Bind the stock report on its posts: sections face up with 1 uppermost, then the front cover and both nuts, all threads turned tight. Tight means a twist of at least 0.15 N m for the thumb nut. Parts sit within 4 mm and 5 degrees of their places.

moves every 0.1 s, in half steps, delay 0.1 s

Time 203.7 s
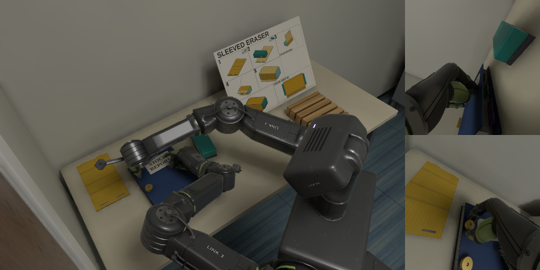C546 R431725429500600500454500589023t513527624i524565625m507564624r491540560l478540554e511673440 L465728434431570518531552420000t512454622i521449626m504449627r488453622l472415609e469675345

R500498502498392500500
R500498498498392500500t502503500i500499500m500501501r500500506l501499506
R500498498498396500500t502508499i500497499m500498500r500500504l501500504
R500496498499410502500t501501500i500501500m500501501r499500505l500500505
R500496498499440502500t501504499i500499500m500499500r499501501l500500501
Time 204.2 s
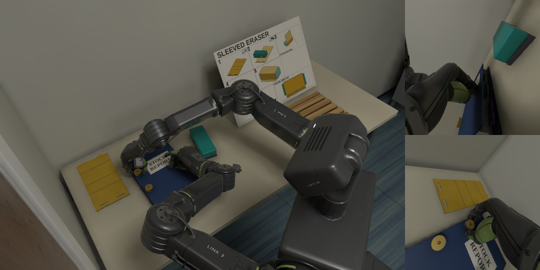C546 R431725429501600500401501514022t516529624i524565625m507566625r490540565l479539558e523676459 L465728434431570518531552420000t512454622i521449626m504449627r488453622l472415609e469675345

R498498500t500508498i499497500m500497499r500501498l500500498
R500500500500522500500t501511497i499495499m499496498r500500497
R500498500500560500500r500500497l501501497
R500500498500588500500t501510498i500496499m500498500r500500497l501501498
R500500498502606500500l501501498
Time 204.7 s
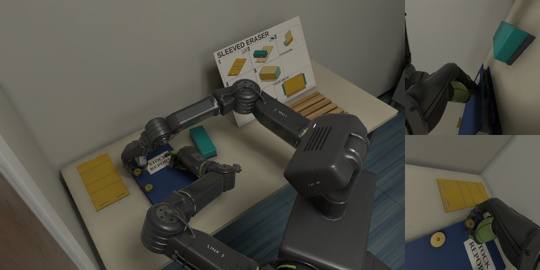C546 R431725429500600500409500541018t514530623i524564625m506563624r490540562l479540556e521674456 L465728434431570518531552420000t512454622i521449626m504449627r488453622l472415609e469675345

R498498500502616500500r500500497l500500498
R498498500502614500500i499496499l500500498
R500500500502598500500r500501497l500500498
R500500502502572500500t502507498i499498499r500500498
R500500502502532500500t501502500i500499500m500499500r500500501l500500501
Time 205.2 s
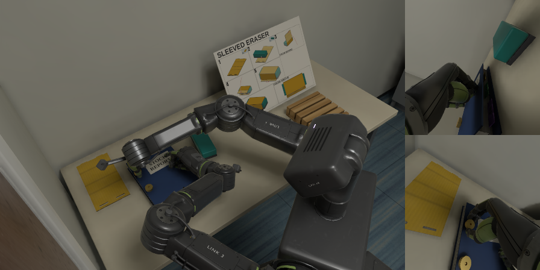C546 R431725428500600500475500597018t513530624i524564625m506563624r490541558l479540553e508674434 L465728434431570518531552420000t512454622i521449626m504449627r488453622l472415609e469675345

R500500502502488500500t500499500i500501500m500501500
R501498504500442500500t500497500i500504500m500504500
R501498504500408500500t500496500i500504500m500505500
R500498502498394500500t500498500m500503500
R500498498498392500500t502501500i500497501m500497501r500500506l500499506
